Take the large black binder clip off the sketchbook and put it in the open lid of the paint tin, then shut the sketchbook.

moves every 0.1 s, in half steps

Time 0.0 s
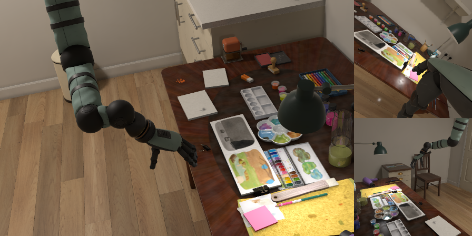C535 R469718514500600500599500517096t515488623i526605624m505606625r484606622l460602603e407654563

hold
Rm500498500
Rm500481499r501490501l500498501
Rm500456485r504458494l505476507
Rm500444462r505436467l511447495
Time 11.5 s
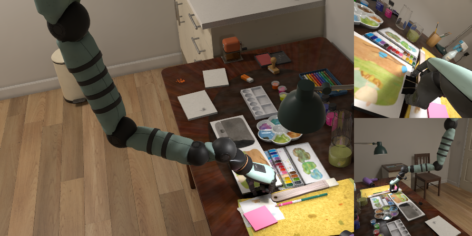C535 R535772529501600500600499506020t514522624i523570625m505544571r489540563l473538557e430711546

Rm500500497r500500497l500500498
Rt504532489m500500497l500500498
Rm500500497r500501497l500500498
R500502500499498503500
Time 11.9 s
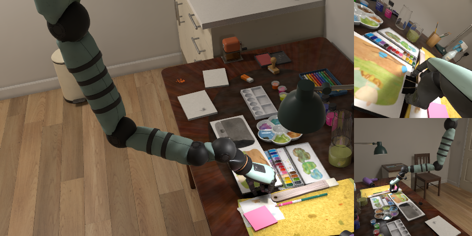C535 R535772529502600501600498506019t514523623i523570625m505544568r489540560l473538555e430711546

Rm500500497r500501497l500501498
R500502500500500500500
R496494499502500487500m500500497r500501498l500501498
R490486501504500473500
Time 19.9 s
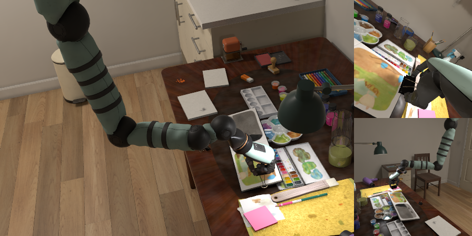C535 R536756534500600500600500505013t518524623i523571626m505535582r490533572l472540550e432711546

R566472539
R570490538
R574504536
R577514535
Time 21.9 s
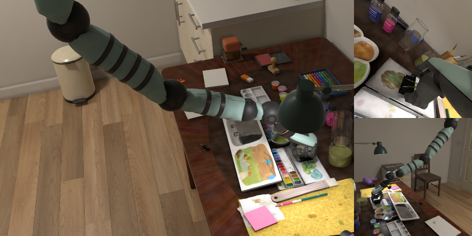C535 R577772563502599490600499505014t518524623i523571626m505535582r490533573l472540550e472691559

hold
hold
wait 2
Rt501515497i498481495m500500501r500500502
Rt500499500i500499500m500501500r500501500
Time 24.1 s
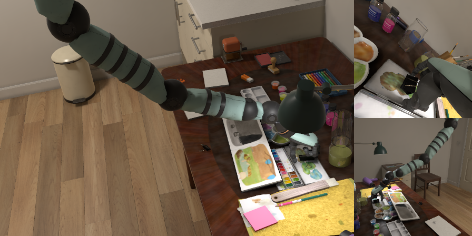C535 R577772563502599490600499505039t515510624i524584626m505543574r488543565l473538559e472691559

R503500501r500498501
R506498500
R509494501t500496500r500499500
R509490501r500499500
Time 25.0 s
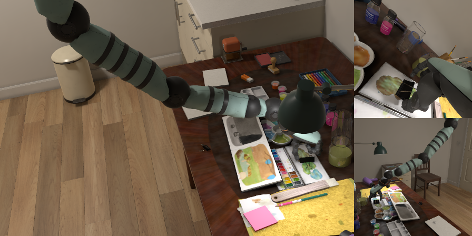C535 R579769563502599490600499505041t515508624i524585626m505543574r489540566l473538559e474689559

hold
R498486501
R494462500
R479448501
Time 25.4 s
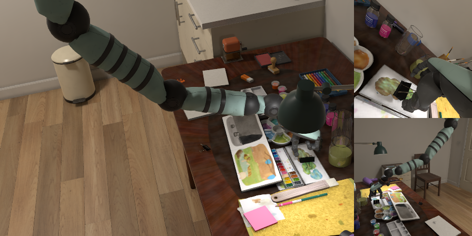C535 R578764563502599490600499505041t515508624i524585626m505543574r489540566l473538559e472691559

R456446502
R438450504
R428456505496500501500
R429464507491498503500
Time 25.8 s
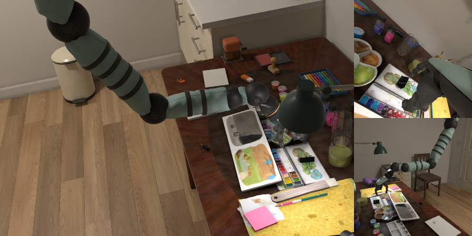C535 R565753564502599488600499505041t515508624i524585626m505543574r489540566l473538559e457702560

R430480511482496508500
R430494513472496512500
R427500516468496513500
R423504516468496513500
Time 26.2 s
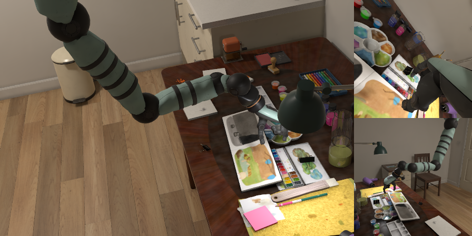C535 R549751566495595469599507508041t515508624i524585626m505543574r489540566l473538559e449705566

R422506514467496513500
R427504514467496513500
R451502510478496510500
R482502504489498506500
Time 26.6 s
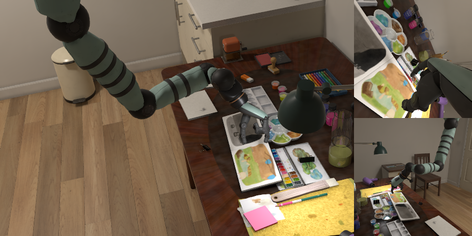C535 R536751569490588453598515509041t515508624i524585626m505543574r489540566l473538559e446705572

hold
hold
hold
R497502499t513507501i501508499m500500505r500499501
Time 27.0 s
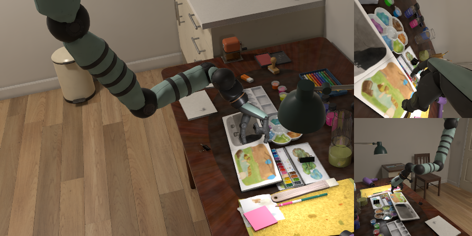C535 R536751568489587451598517508041t515508625i524585626m505543574r489540566l473538559e447704573

Rt541529495i503526495m500508528r501497514l500500505
Rt554553479i505544484m500548550r499521545l499506527
Rt541570461i505545477m500593534r495572550l492541544
Rt502572454m500596504r491602519l484577526
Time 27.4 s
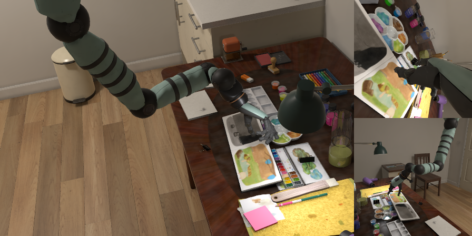C535 R535751568489587451598517508037t575568598i529632609m505608627r486579620l470556598e447704573

Ri502514488m500563481r492586487l484575502
Rt486521486m500523485l490547483
Rt491504500i500499501m500499501r499511490
Rt496493509i499492507m500459519r502485511l500498502
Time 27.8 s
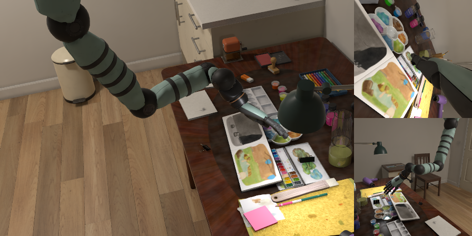C535 R535751568489587451598517508026t558601577i530638602m505645611r480643599l456619588e447704573

Rt490487515i498480516m500407503r507430520l508465516
Rt482481516i497476516m500401457r509398486l516426501
Rt479483511i498481512m500436439r507415451l515425467
Rt485490505i499488506r502461441l509452454
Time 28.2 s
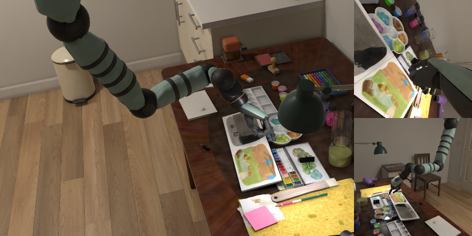C535 R535751568489587451598517508000t538582594i527614620m505540573r489538580l473540579e447704573

Rt493495502
Rt497497502m500500495
Rt498498501r500500497l500498503
Rl500501507
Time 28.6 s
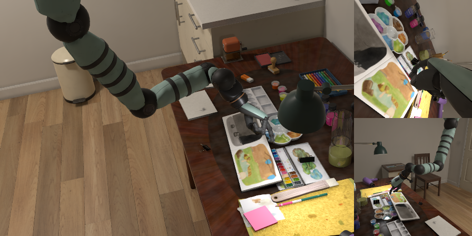C535 R535751568489587451598517508000t534578596i526610621m505540565r489538559l474535559e447704573

Rl500501507
Rl500502507
Rl500502507
Rl500503507
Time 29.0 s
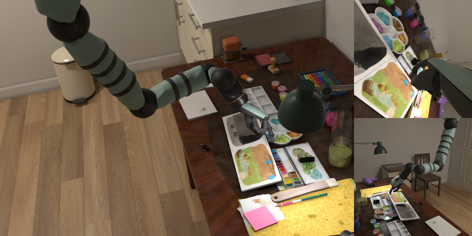C535 R535751568489587451598517508000t533578595i526610621m505540564r489537559l473536570e447704573

Rl499503507
Rl499504507
Rl499504507
Rl499505507
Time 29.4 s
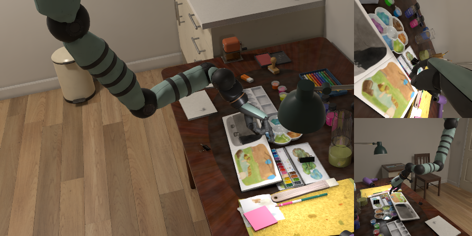C535 R535751568489587451598517508000t533578595i526610621m505540564r489537559l473540578e447704573

Rl499505507
Rl499506506
Rl499506506
Rl499507506 B500501500
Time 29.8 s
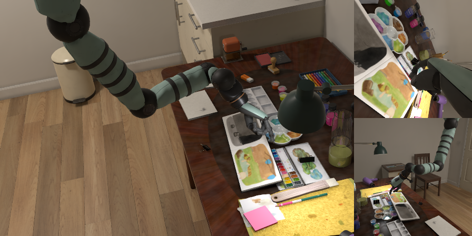C535 R535751568489587451598517508000t533578595i526610621m505540564r489537559l471548587e447704573

Rl499507505 B500505500
Rl498508505 B500514500
Rl498508505 B500526500
Rl499507504 B500537500
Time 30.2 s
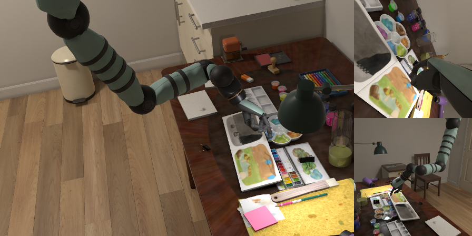C535 R534751576489587451598517508000t533578595i526610621m505540564r489537559l469558594e446704579

Rl499505503 B500545500
Rl499504503 B500552500
B500558501
Rl500502503 B500563501
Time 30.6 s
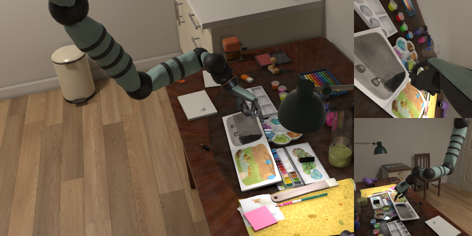C535 R530751600489587451598517508000t533578595i526610621m505540564r489537559l468563598e442704601

Rl500502503 B500565500
Rl499503502 B500564500
Rl499503502 B500562500
Rl499504502 B500559500
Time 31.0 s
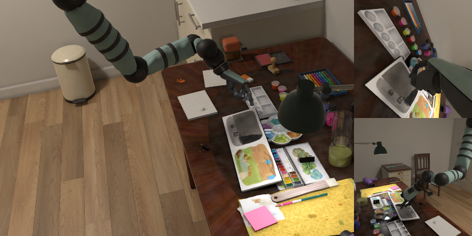C535 R525751629489587451598517508000t533578595i526610621m505540564r489537559l468566601e437704630

B500553500
Rl499503502 B501545500
Rl499503502 B501537500
B500528500
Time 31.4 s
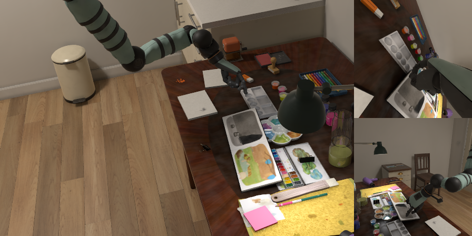C535 R522751648489587451598517508000t533578595i526610621m505540564r489537559l467570603e434704651

Rl499503502 B500517500
Rl499503502 B500507500
hold
Rl499503501
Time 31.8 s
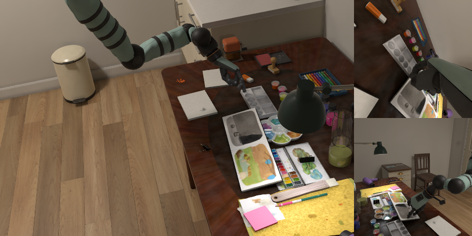C535 R522751650489587451598517508000t533578595i526610621m505540564r489537559l466574605e433704655

Rl499504501
hold
Rl499504501
Rl499503501
Rl499503501
Rl499503501
Rl499504500
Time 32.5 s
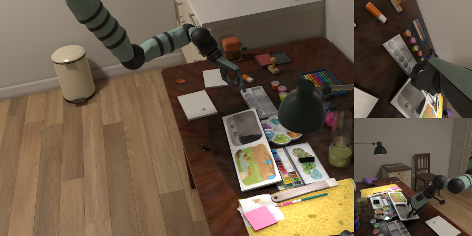C535 R522751650489587451598517508000t533578595i526610621m505540564r489537559l465582608e433704655

R500502500498500501500l499504500
R497516497485500499500l499504500
R492530494472500497500l499503500
R488536496465502497500l499503500
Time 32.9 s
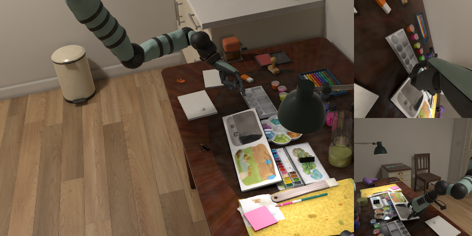C535 R520756649490579439598517505000t533578595i526610621m505540564r489537559l464586607e432704657

R492534494463502498500l499504500
R494534494465500497500
R494536494470500498500l499504499
R494536496476500498500l499504499
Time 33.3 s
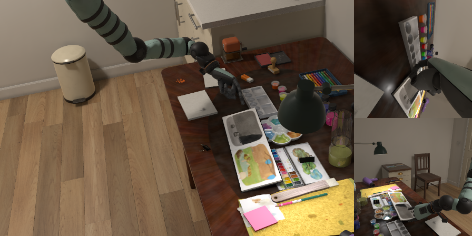C535 R519762647490563423599517501000t533578595i526610621m505540564r489537559l463591607e435701663

R499534498482498498500l499504499
R499536498485498499500
R501534496487500498500l499503499
R502522499491500499500l499503499
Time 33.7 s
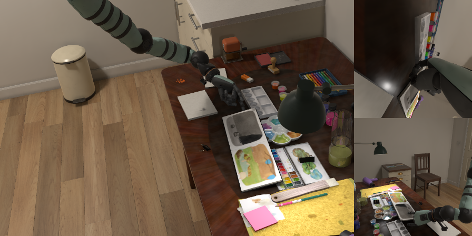C535 R519770646491552415599515499000t533578595i526610621m505540564r489537559l462596606e441696669

Rl499503499
Rl499503499
Rl499503499
Rl499504498
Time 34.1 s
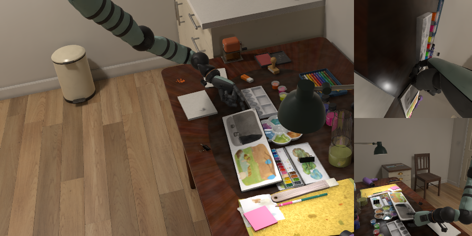C535 R519770646492551415599514499000t533578595i526610621m505540564r489537559l461600604e442694671

R497502492
R499502485
R499502479
R499502477
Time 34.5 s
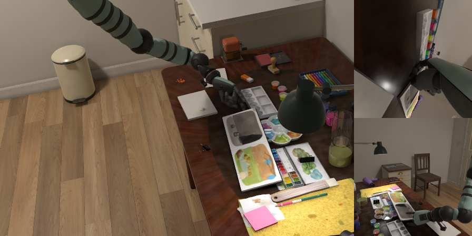C535 R519770644492552415599514499000t533578595i527611621m505540564r489537559l460602603e441696669

R499502477
R499502479
R499502479499502498500
R498500482500504494500
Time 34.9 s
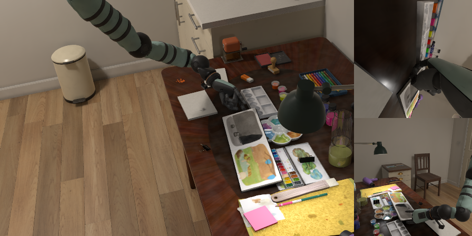C535 R519770639492552415599513498000t533578595i527611621m505540564r489537559l460602603e439698666

R497498486502504487500
R498496488502506476500
R496494489502508470500
R497490492504506469500
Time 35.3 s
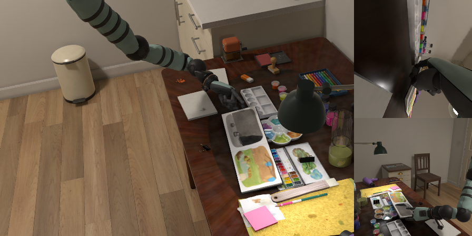C535 R519769637498554416600494494000t533578595i526610621m505540564r489537559l460602603e437700664

R497490492504504469500
R497488491504504467500
R497484492504502467500
R497482492504502467500
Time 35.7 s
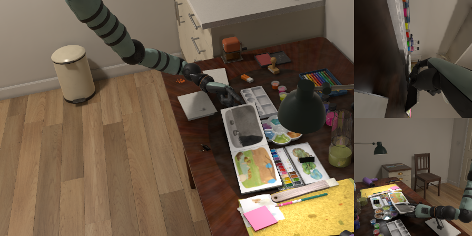C535 R519766636510556418595470491000t533578595i526610621m505540564r489537559l460602603e432703662

R497480491508502468500
R501476489513502470500
R499474485516504473500
R501468485518504473500
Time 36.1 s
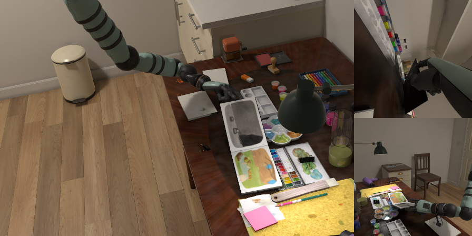C535 R519761633521561424585450484000t533578595i526610621m505540564r489537559l460602603e426706658

R502474489513502481500
R500490494
R502498499501500497500
R500500500
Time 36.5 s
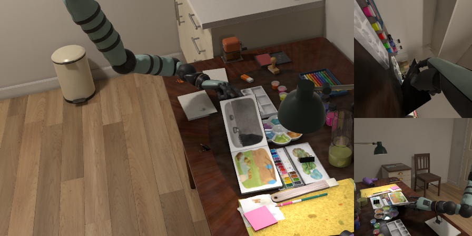C535 R520758632525562426582446482000t533578595i526610621m505540564r489537559l460602603e423708655

hold
R501492496506504494500
R505478490518506483500
R507470483524510477500
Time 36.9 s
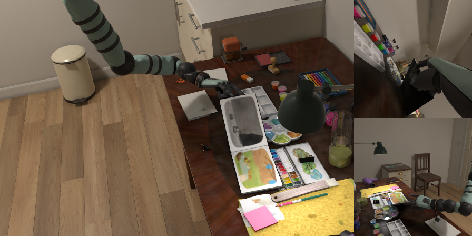C535 R520755631528566431577441474000t533578595i526610621m505540564r489537559l460602603e422709653

R507470478523512475500
R508466474526510478500
R505458465531504485500
R502454457533500493500
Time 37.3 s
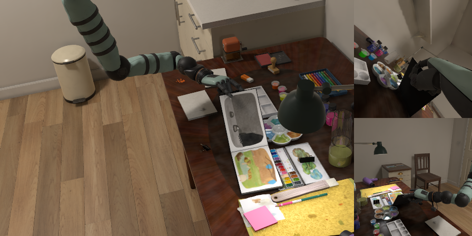C535 R522749626534574442567438459000t533578595i526610621m505540564r489537559l460602603e418711648

R502450455535498497500
R504450454537496496500
R500454451535498499500
R501458447534498501500
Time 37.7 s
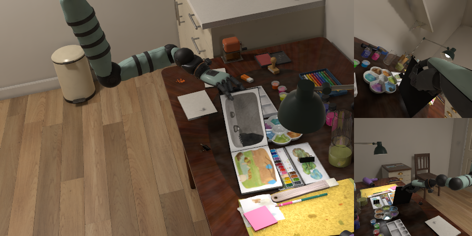C535 R522737615536588469566452443000t533578595i526610622m505540564r489537559l460602603e410712641

R502460444536496500500
R503466435534494499500
R503472427530494496500
R502480432523492494500
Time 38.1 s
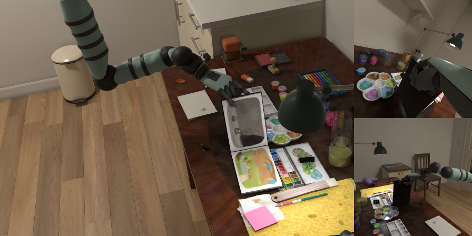C535 R523730601538592492569466436000t533578595i526610622m505540564r489537559l460602603e408713636

R498492446516490492500
R497498459512488492500
R496500463512488492500
R497504461512488492500
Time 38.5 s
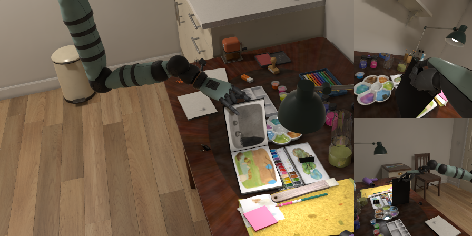C535 R522730592543590505572469438000t533578595i526610621m505540564r489537559l460602603e404713634

R497508459511488490500
R497508461513486489500
R499510454517486488500
R500516439523490486500
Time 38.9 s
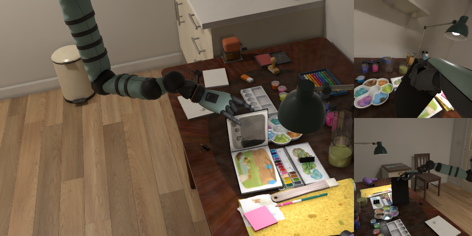C535 R521732582550585519575469441000t533578595i526610621m505540564r489537559l460603603e406713629

R500522430530492488500l500499500
R501522434535494492500l500499501
R503520440537498496500
R501522447537500498500l500499501
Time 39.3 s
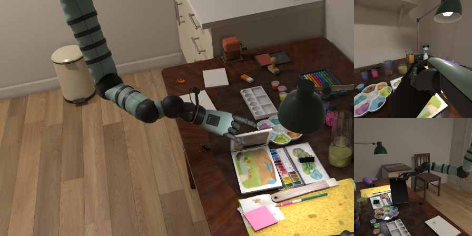C535 R521736568554573541575481437000t533578595i526610621m505540564r489537559l460602603e414709614

R500520458531500498500
R501510478515502499500l501497501
hold
R499502504l500499500
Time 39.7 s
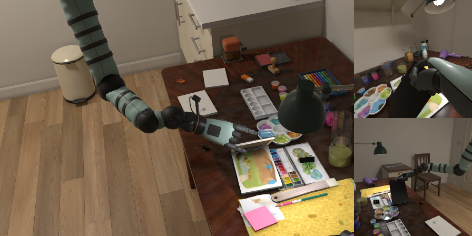C535 R521738564555568549574487434000t533578595i526610621m505540564r489537559l461599604e417707606

R500500500500500500500l501495503
R500500500
hold
Rl500502499
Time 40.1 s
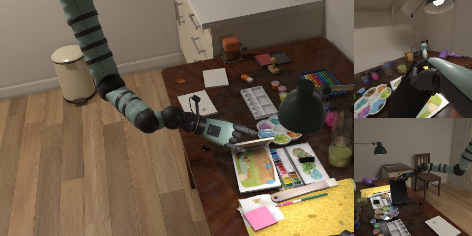C535 R521738564555568549574487434000t533578595i526610621m505540564r489537559l462595607e417707606

Rl498509495
R500506494503498501500l498510495
R497524473513494506500l498509495
R495536455522492509500l498508495
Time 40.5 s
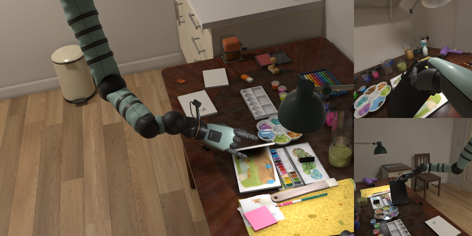C535 R521741562552567553576491435000t533578595i526610621m505540564r489537559l460603603e419705602

R497536454524494509500l498507495
R499536465522496507500l499503498
R500536470521500506500l501496502
R505536471518506504500l501495503
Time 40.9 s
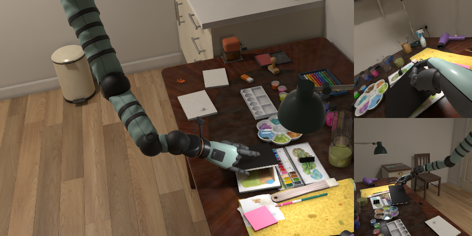C535 R520748554548559566578506438000t533578595i526610621m505540564r489537559l459608600e425694585

R507538477514510504500
R509536482508514504500
R510534486501516504500
R510532492499516503500
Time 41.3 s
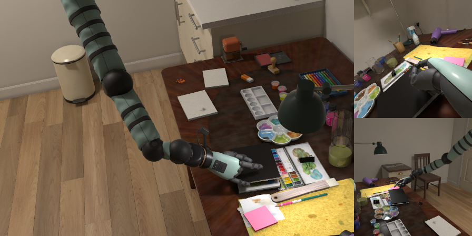C535 R523757549554555564570512430000t533578595i526610621m505540564r489537559l460604602e429688580

R511528494501516502500
R510522492501514502500
R509518490499512503500
R507514489496510501500
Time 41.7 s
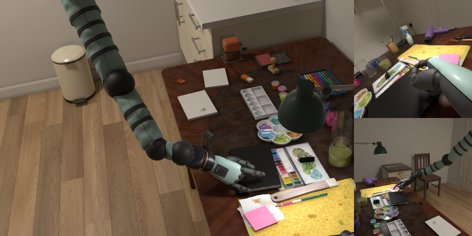C535 R525761547559556558563513423000t533578595i526610621m505540564r489537559l460603602e429690583

R504508488
R504504482498504501500
R503498478
R501498489500500500500
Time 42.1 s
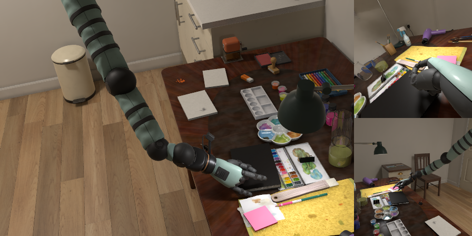C535 R526762543560557556561512422000t533578595i526610621m505540564r489537559l460603602e431687580

hold
hold
hold
R501482497t500500499l505478508
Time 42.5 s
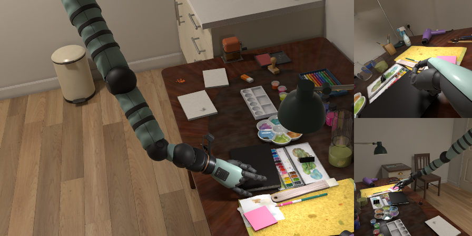C535 R526762543560557556561512422000t533578595i526610621m505540564r489537559l460603602e432685578

R501464496l512444497
R491454499l514433468
R478446499l508456446
R465440503
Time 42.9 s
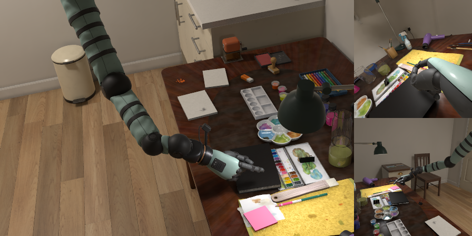C535 R522750542560557556561513422000t533578594i526610621m505540564r489537559l474534566e426694587

R450432508l499502482
R444424510l500501495
R440420510l500501498
R448430507
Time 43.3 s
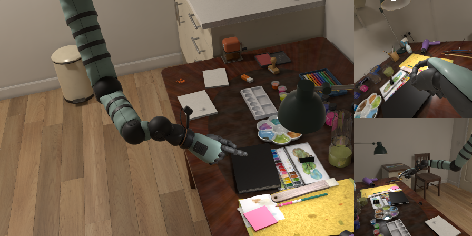C535 R512736545560557556561512421000t533578594i526610621m505540564r489537559l473536556e416701594

R472462503
hold
R502498499
hold
